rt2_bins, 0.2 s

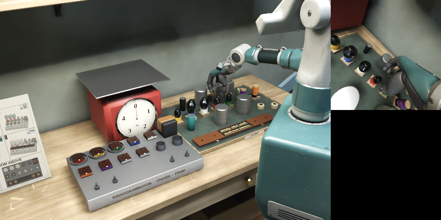R 492 -640 110, -1 -1 -100, 94 -35 0, 42, tips 15 19 124, 24 75 125, 6 75 126, -10 40 66, -21 39 59. Base. Camera -2 627 779, 45 -75 -49, -86 -50 -3

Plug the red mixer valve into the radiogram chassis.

0 128 128 123 128 128 128 144 128 128 128 128 128 128 128 128 128 128 128 128 128 128 128 128 128 128
